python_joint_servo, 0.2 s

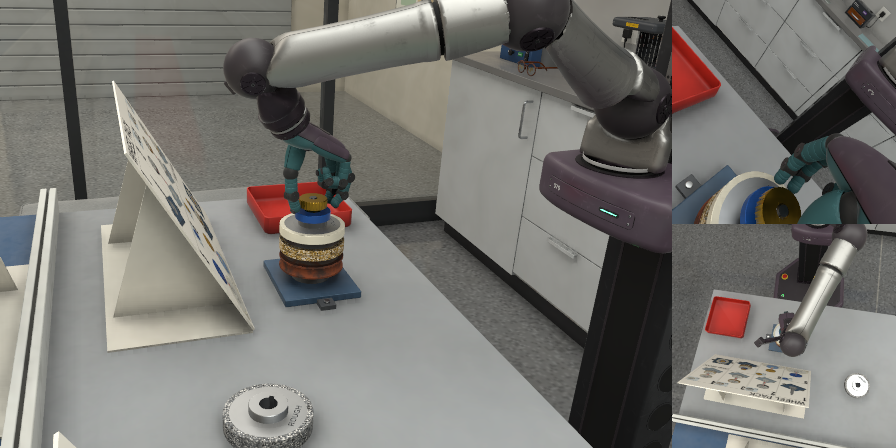R joints -16 65 -48 55 23 105 144, 570 -90 138, 1 0 -100, -98 -21 0, 51, tips 15 14 124, 24 79 126, 6 80 125, -10 40 66, -22 39 59. Torso joints 719. Base. Camera 935 792 504, -38 -84 -39, -92 40 5
arm.servo_j([-0.274, 1.127, -0.845, 0.968, 0.398, 1.840, 2.514])
arm.gripper.move(0.051)
arm.move_thumb(0.015, 0.014, 0.124)
arm.move_index(0.024, 0.079, 0.126)
arm.move_middle(0.006, 0.080, 0.125)
arm.move_ring(-0.010, 0.040, 0.066)
arm.move_little(-0.022, 0.039, 0.059)
torso.move(0.719)
base.move(0.000, 0.000, 0.000)

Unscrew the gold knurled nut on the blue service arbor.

arm.servo_j([-0.277, 1.127, -0.845, 0.967, 0.395, 1.839, 2.510])
arm.gripper.move(0.044)
arm.move_thumb(0.015, 0.018, 0.124)
arm.move_index(0.024, 0.074, 0.126)
arm.move_middle(0.007, 0.075, 0.125)
arm.move_ring(-0.010, 0.040, 0.065)
arm.move_little(-0.021, 0.039, 0.060)
